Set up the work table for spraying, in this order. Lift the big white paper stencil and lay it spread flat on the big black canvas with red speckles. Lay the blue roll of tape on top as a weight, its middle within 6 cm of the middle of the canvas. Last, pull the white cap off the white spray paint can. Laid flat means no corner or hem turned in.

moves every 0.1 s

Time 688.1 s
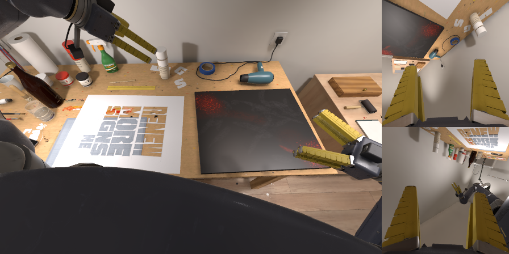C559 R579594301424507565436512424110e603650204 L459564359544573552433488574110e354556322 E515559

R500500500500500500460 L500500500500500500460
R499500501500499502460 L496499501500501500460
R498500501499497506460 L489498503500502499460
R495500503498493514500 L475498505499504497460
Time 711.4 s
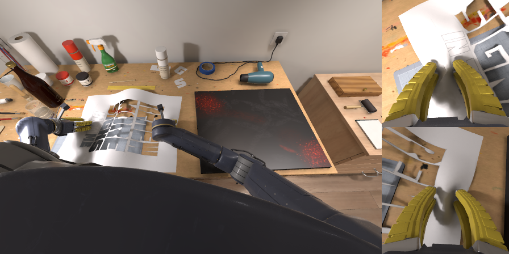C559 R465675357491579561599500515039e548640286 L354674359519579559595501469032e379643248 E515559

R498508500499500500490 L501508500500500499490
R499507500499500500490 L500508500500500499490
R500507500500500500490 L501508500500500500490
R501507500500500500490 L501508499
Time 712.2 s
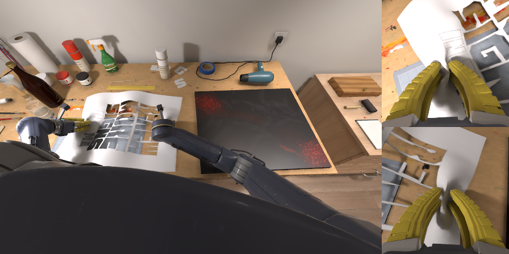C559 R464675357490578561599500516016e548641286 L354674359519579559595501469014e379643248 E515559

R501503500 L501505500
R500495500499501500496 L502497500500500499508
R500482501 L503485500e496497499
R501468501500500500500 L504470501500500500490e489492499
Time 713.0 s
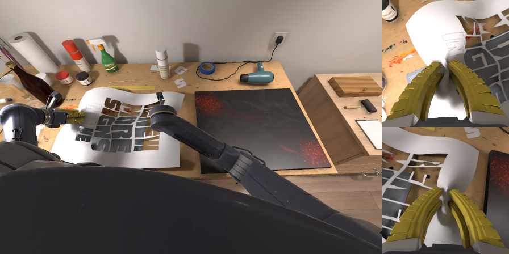C559 R468654358490579561599501516014e546639287 L359654360519579559595500469014e370637247 E515559

R523467505 L522467504500501500509e485487504
R518479504 L519479503
R511488502 L512489502
R505495501 L505496501500500499506
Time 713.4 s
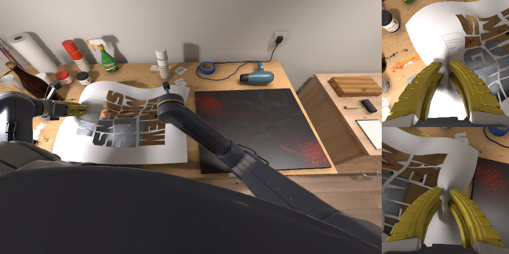C559 R476644359490579561599500516014e548639288 L366644361519579559595500469015e366633248 E515559

L501499501
hold
hold
L500499500500500500509
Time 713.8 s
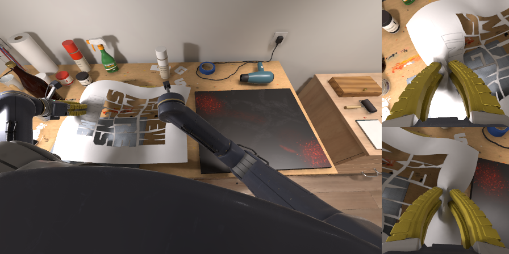C559 R476643359490579561599500515014e548639288 L367644361519579558595500469014e366633248 E515559

hold
L500500500
hold
hold
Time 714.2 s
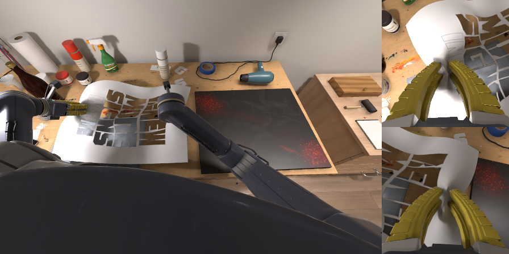C559 R476643359490579561599500515014e548639288 L367643361519579558595500469015e365632248 E515559

hold
hold
R501500500 L501500500
R507500501 L507499500
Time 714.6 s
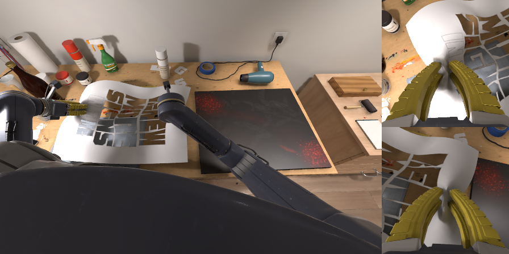C559 R476643359490579561599500515014e548639288 L367643361519579558595500469015e365632248 E515559

R517499502 L516499501
R532499503e528502499 L532499502e508507504
R546499504e541501498 L546498503e511510507
R557498505500499500500e550501495 L557498503e512511510
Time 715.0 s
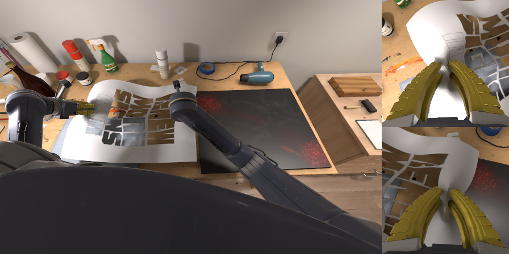C559 R488643360491579561599500515014e559640287 L379643362519579559595500469015e368635250 E515559

R562498505e554500492 L562498503500500500500e513511513
R564498504e556497491 L564498503e515512517
R565499504e556494489 L564498502e517512521
R564499504e556492487 L564499502500500500500e519513524
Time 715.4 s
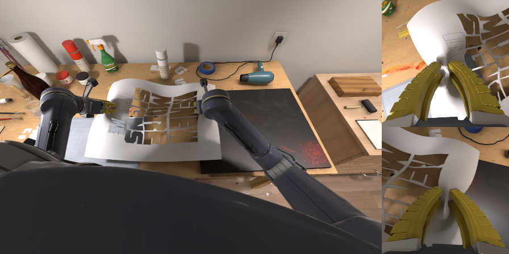C559 R514642362490579561599500516014e582639283 L405642363518579559595500470015e375640256 E515559

R564499504 L564499502e524514528
R565499504500499500500 L564499501e529516530
R565499503 L564499501499500499500e535517531
R565499503 L565499501e542518531
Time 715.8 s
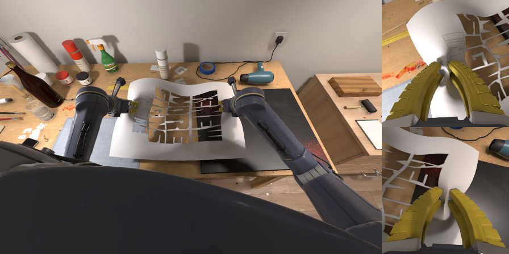C559 R541642363490579561599500517014e605633276 L432642363518579559596500470015e387647268 E515559

R563500503 L564500501e548518529
R564501503 L564501501500499500500
R565501502500499500500 L565501501
R565501502 L564501500
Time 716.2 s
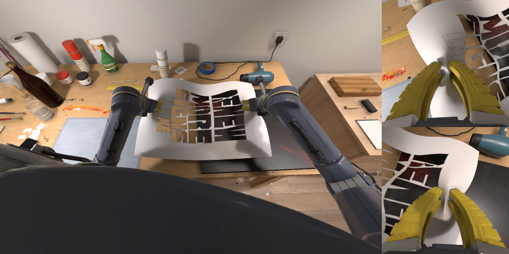C559 R565642364489579561599500517014e624626265 L456642363518579559596500471015e409654279 E515559

R564502502 L563502499
R564504501e529484473 L564504499
R564505501500499500500e525485473 L565505499500499500500
R564507500 L564506498
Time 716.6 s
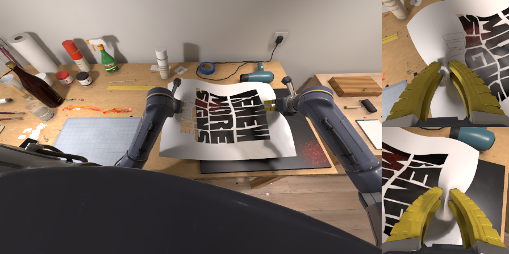C559 R595643365488579560598500519014e637619254 L486643363517579559596500472015e433657284 E515559

R564508501 L564509498
R563512500 L562513497e535498504
R561518500500499500500 L561518497e527497505
R556528499 L556528495500499499500e517497503
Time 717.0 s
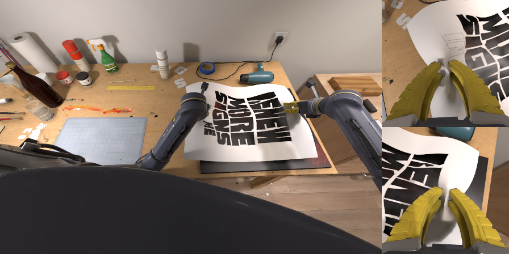C559 R621649365488579560598500520014e644613245 L512649362516579559596501473015e450656285 E515559

R547536499 L548536494e508499502
R532541498501499499500 L531541494500499499500e495500500
R518539498 L517540495e487502499
R506532499 L506533496500500499500e485502499
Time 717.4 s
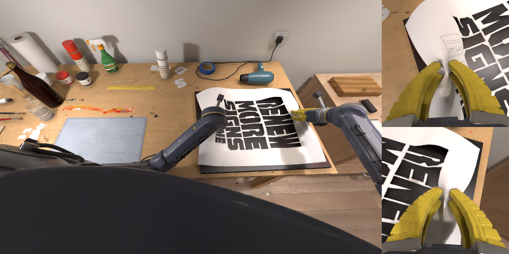C559 R636664364487579560598500522014e643616243 L527664360515579560597501475015e452656286 E515559

R501521500 L501523498
R498514500 L499514499
R500508500500500500540 L498508499500500500540
R504504500499500500540 L496504499500500500540
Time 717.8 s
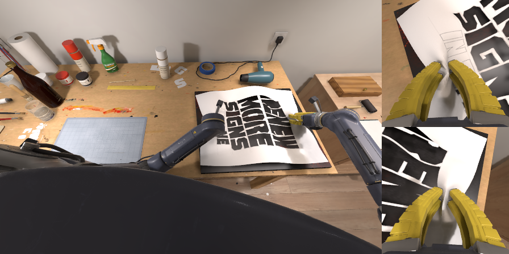C559 R636670365487578561598500521014e641618243 L527670359516578560597500475015e448657285 E515559

R508502500499500500540 L492503499499500500540
R510502500500500500540 L489503500499500500540
R511502500500500500540 L488503500500500500540
R511502500500500500534 L487503500500500501540
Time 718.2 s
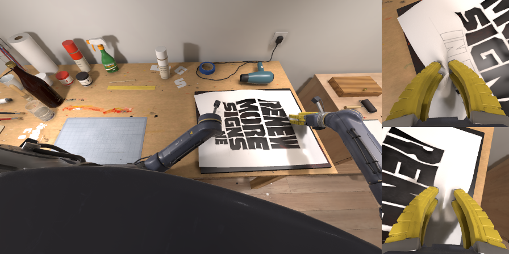C559 R640670365487578561598500521039e641617243 L524670359516579560597499475015e445657284 E515559

R510502500 L488503500500500501540
R506502500 L492503500500500500540
L496503500500500500536
hold
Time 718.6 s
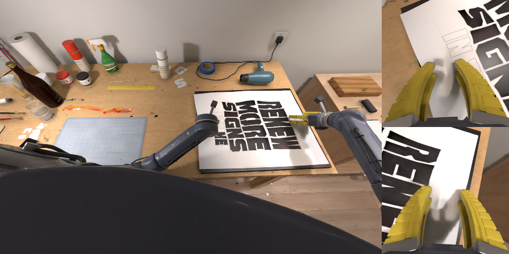C559 R643670365487578561598500522062e642617244 L521670359516578560597500475050e443657284 E515559

hold
hold
hold
R500496501 L499497501
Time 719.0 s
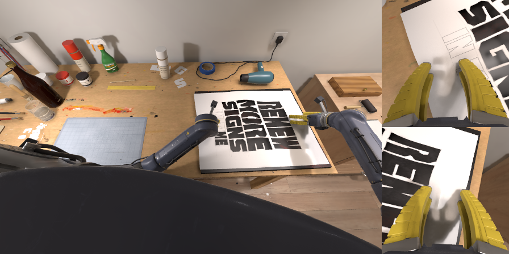C559 R643670365487578561598500522062e642617244 L521670359516578560597500475061e443657284 E515559

R500490502 L499491503e504499504
R500479504 L499480504e510498505
R499472505 L499472505e515498505
R499474504 L500474504e516498503
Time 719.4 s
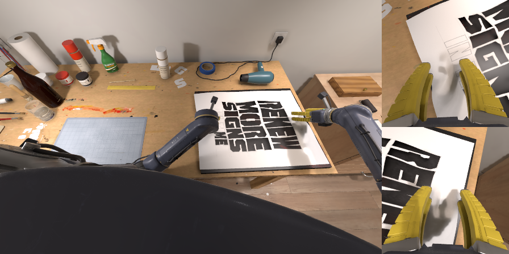C559 R643663366487578561598500522062e644614244 L520663360516579560597500475063e446657285 E515559

R500483502 L500483503e512498503
R500492502 L500492501
R500497501
hold
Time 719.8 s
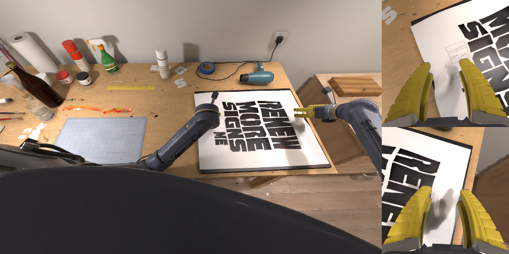C559 R643658367487579560598500522062e645612245 L520658361516579560597500475063e449657285 E515559

hold
hold
hold
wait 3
L500494505500500500460
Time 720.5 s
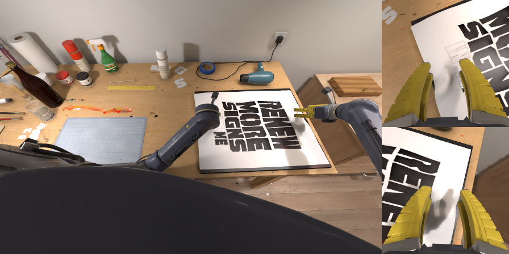C559 R643658367487579560598500522062e645612245 L520658361516579560597500475063e449657285 E515559

L500489510500502501460
L500484517503509507460
L498482522506518513500
L497480530509525518500e475480551
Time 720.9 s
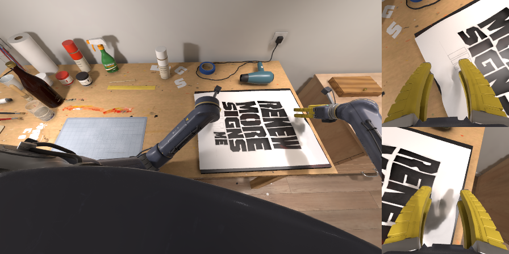C559 R643658367487579560598500522062e645612245 L520652367516577561592511463055e448654294 E515559

L497481535510528521460e468473559
L496483540511530522463
L495486541511530523500
L495489542511529523500
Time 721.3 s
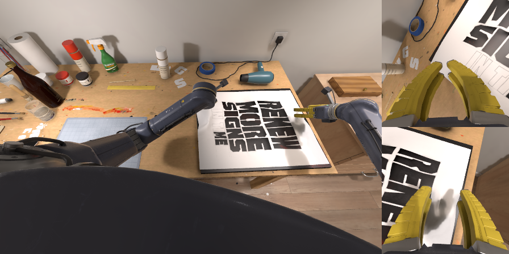C559 R643658367487579560598500522062e645612245 L519645383518573566561545435004e435640318 E515559

L496492542511529523500
L496494542512528524500
L495496543513528525500
L496499543513528525500
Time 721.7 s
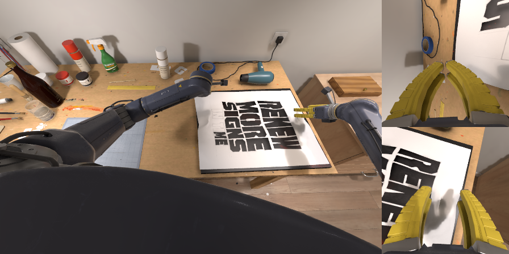C559 R643658367487579560598500522062e645612245 L517643401520567571512570430004e425624335 E515559

L496501543512527525500
L497503543513526525500
L499504543513526526500
L499506542514526527500
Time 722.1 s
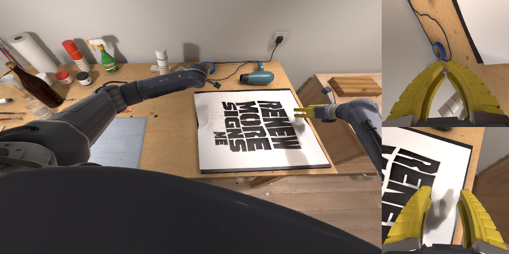C559 R643658367487579560598500522062e645612245 L516644419523562575460576449004e421609345 E515559

L500508541514525527500
L501511541514525527500
L502512541515524527500
L503514540515523528500e519477514
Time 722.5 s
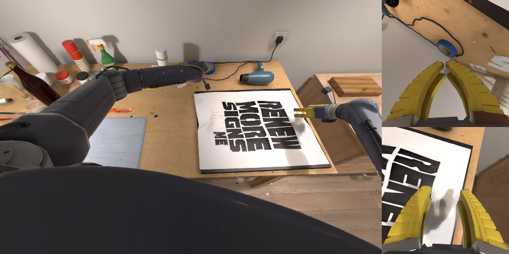C559 R643658367487579560598500522062e645612245 L516648436527556578421559485004e424598352 E515559

L504516539515523529500e526479513
L505518539515522529500e532485510
L507521536515521528500e538493505
L509522533514518525500e543499501
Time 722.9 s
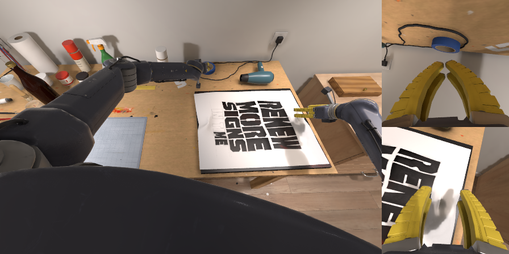C559 R643658367487579560598500522062e645612245 L517655453529550581405521521004e437592356 E515559

L509521529511514520500
L508517521507508512500
L506514513
L504509506
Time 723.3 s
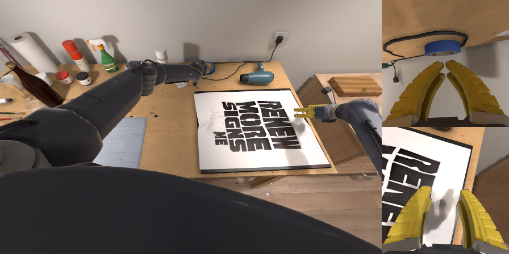C559 R643658367487579560598500522062e645612245 L520662463531547583406500535004e454594354 E515559

hold
hold
hold
hold
hold
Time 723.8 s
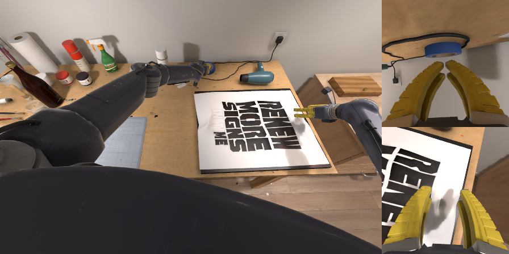C559 R643658367487579560598500522062e645612245 L521663463531547583406500535004e456595353 E515559

L502503501499501500500
L503506504
L503508506
L503512506498500501500
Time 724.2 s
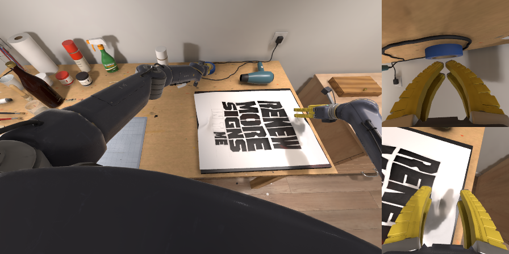C559 R643658367487579560598500522062e645612245 L521665465532547582407500536004e462596352 E515559

L503510505
L503504502e537512483
L500503500501499500500e520510488
L499503499e505504496
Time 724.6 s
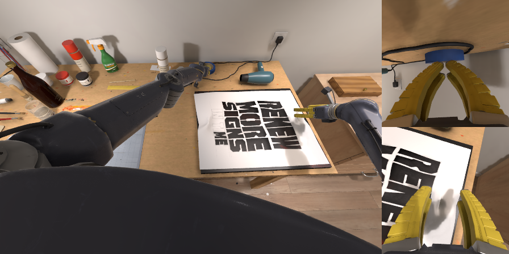C559 R643658367487579560598500522062e645612245 L522668466532549581407500536004e476600346 E515559

L500503498e493500503
L499502498e486497506
L498504496
L497504493
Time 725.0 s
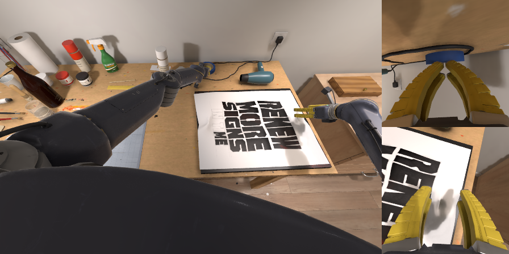C559 R643658367487579560598500522062e645612245 L522669465531548582406500535004e471600348 E515559

L496502490
L496498489
L497495490
L498490496
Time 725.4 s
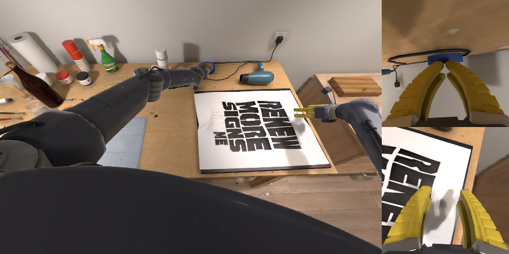C559 R643658367487579560598500522062e645612245 L520669461531548582406500535004e457598352 E515559

L501487504
L504490510
L505496511
L503499507
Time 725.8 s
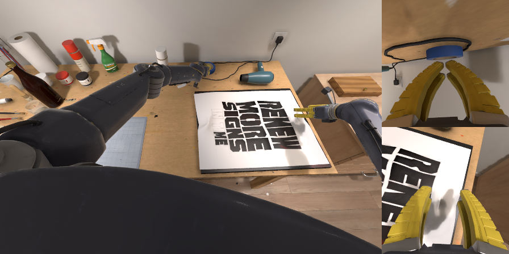C559 R643658367487579560598500522062e645612245 L521665464531548582407500536004e460595353 E515559

L501499502
hold
hold
L500501501
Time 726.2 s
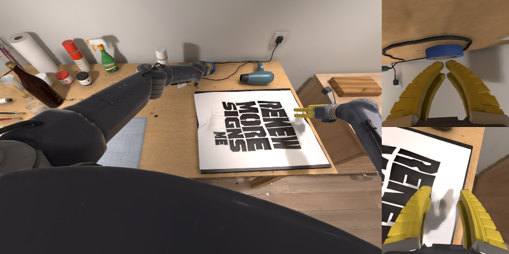C559 R643658367487579560598500522062e645612245 L522665464531548582407500536004e461595352 E515559

L500504503
L501509504499500501500
L503508505500500500500
L503504503e534512484
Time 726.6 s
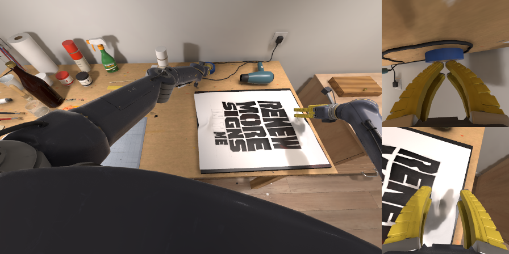C559 R643658367487579560598500522062e645612245 L522667466531549581407500536004e470598349 E515559

L501503500e521509488
L498504499e510505494
L499505498e503504497
L499503499e497501501
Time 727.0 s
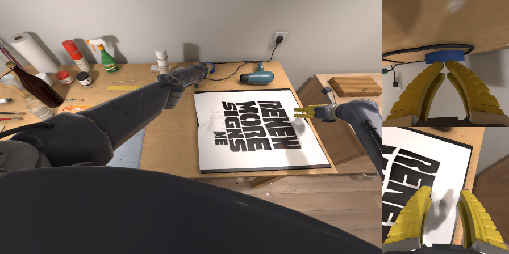C559 R643658367487579560598500522062e645612245 L522668466531548582407500536004e476601345 E515559

Le494499502
L500502499e495499502
Le497500501
hold
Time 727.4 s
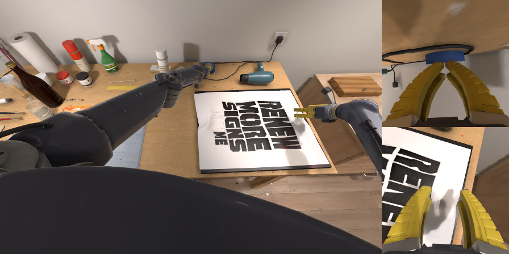C559 R643658367487579560598500522062e645612245 L522668465531548582407500535003e474600346 E515559

L500501500500500500497
hold
hold
L499503499
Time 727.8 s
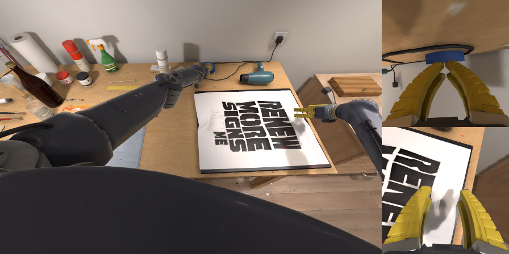C559 R643658367487579560598500522062e645612245 L522668465531548582407500536003e475601346 E515559

L499504498
L498506497499500501506
L498504496
L497503495500500500500
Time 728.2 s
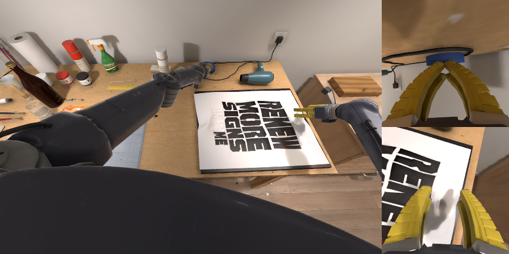C559 R643658367487579560598500522062e645612245 L522670464531549581406500535000e471600348 E515559

L498499496
L500499497
hold
hold
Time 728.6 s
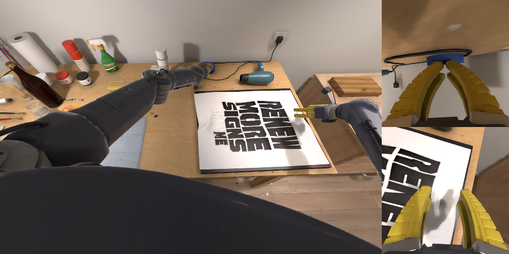C559 R643658367487579560598500522062e645612245 L521670463531548582406500535005e465599350 E515559

L498496495
L495492490499499499500
L489486483496494492500
L487483478493489484540
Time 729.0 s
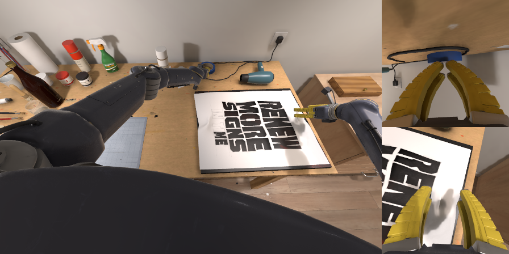C559 R643658367487579560598500522062e645612245 L519667459530549582405505532005e452597353 E515559

L483480476490484476540
L481481476487480471540
L479482477487478469540
L477483478487478470540
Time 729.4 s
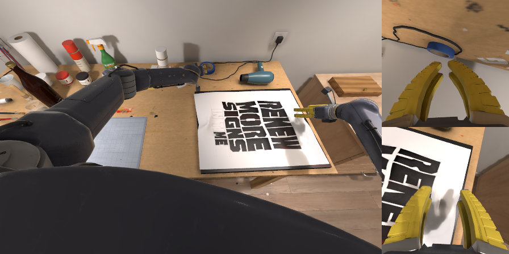C559 R643658367487579560598500522062e645612245 L512659449527552581410543503020e431599352 E515559

L475484479487478470540
L474485480488477469540
L472487481488476469540
L471488482488476470540e470515483
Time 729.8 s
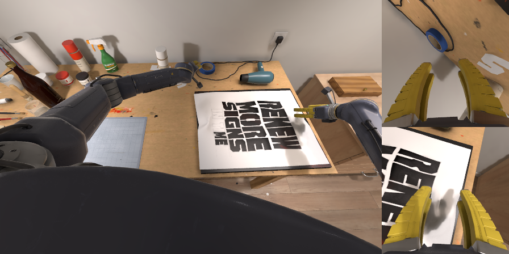C559 R643658367487579560598500522062e645612245 L501652440524555580441574467064e416606346 E515559

L470488484489476470540e472514483
L470489484489475470532
L468490485489475470500
L467490487489475471500
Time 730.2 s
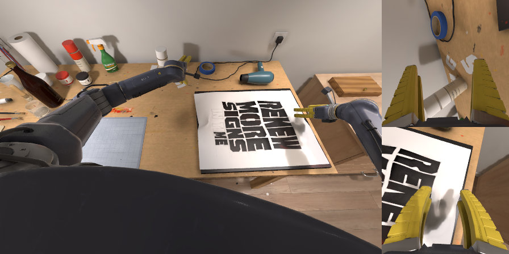C559 R643658367487579560598500522062e645612245 L488647434521558578492581442110e405612338 E515559

L466492489490474471500
L466492491490474471500
L466494492490474471500
L465494495491474472500
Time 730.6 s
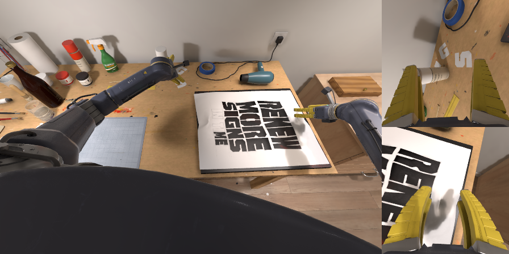C559 R643658367487579560598500522062e645612245 L474643429518562576546563438110e397617330 E515559

L465495497492473472500
L464496501492473472500
L466498506492473472500e494507489
L467500512492474473500e499506493
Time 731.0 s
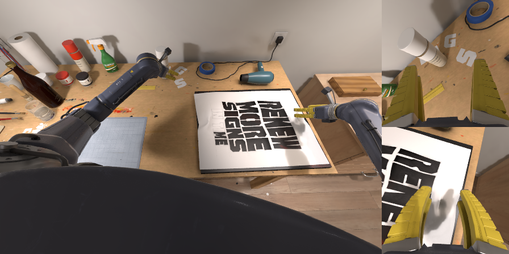C559 R643658367487579560598500522062e645612245 L459642430515565575586529458110e393622324 E515559

L473502518493477476500e507506498
L480505521494481481500e513505503
L488505521497488489500e512501507
L494504517
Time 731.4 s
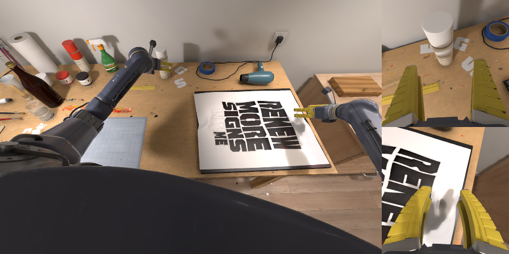C559 R643658367487579560598500522062e645612245 L451643438513567573598499483110e397624324 E515559

L498502509
hold
L500500500
hold
hold
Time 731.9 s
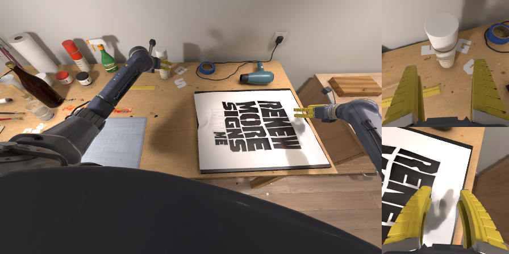C559 R643658367487579560598500522062e645612245 L450644440513567573599500483110e398623325 E515559

L501501503
L502503507
L503507514
L504509520
